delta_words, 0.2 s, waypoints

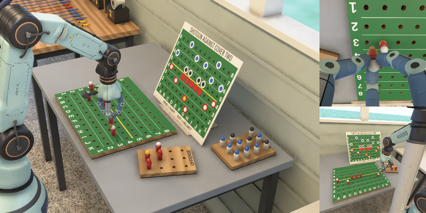R -174 954 1405, 0 100 2, 4 -2 100, 8, tips 0 -11 145, 12 6 145, -11 6 145. Base. Camera 1092, 0 55 84, 100 -1 0

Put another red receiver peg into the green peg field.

R left 74 down 2 away 62 tipnear 1 open 11t500523485i471483476m529484476
